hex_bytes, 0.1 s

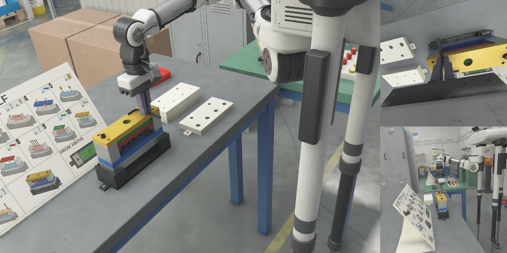R -178 539 901, 0 100 0, -61 0 -79, 6. Base. Camera 698, -6 56 83, 99 10 0

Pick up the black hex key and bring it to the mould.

800800800800800800CF5800800800
